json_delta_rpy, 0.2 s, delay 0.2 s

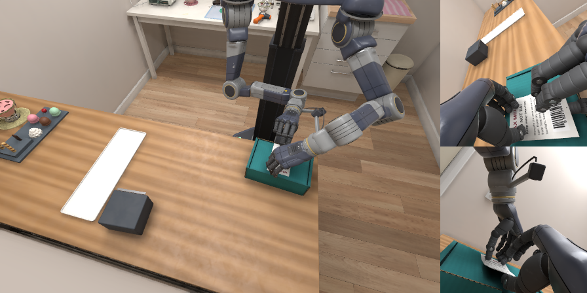R 457 102 108, 82 -2 -57, 56 -15 82, 30, tips 14 21 124, 23 66 126, 6 65 125, -10 41 64, -22 40 58. L 535 103 90, 1 -1 -100, -34 94 -1, 30, tips 15 -24 124, 21 -69 125, 4 -69 125, -12 -70 122, -28 -72 109. Base. Camera 949 41 712, -55 -21 -81, -34 94 -1

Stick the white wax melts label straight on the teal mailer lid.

{"right": {"position": {"x": 3.1, "y": 0.3, "z": -0.9}, "rotation": {"roll": -1.2, "pitch": 7.3, "yaw": 1.2}, "grip": 0.25, "thumb": {"thumb_x": -2.3, "thumb_y": 4.7, "thumb_z": 0.0}, "little": {"little_x": 0.3, "little_y": 0.0, "little_z": 1.5}}, "left": {"position": {"x": -0.4, "y": -0.4, "z": -0.1}, "rotation": {"roll": 0.1, "pitch": 0.2, "yaw": 0.4}, "grip": 0.30}}
